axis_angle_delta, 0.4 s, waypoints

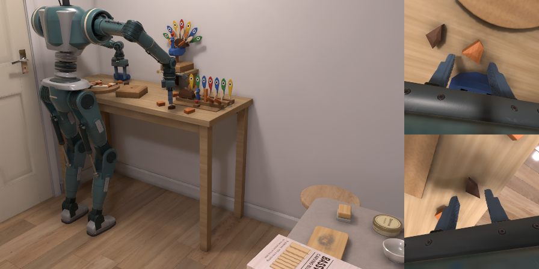R 209 -550 47, 0 0 -100, -74 -67 0, 44. L 492 102 46, -1 0 -100, -13 99 0, 56. Base. Camera -1414 -1844 643, 78 52 -36, 56 -83 0

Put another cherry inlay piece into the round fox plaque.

right position: 0.0 0.0 0.0
left position: -0.1 -0.2 -2.0; rotation: 0.03 0.02 1.00 0.5
base: 0.0 0.0 0.0
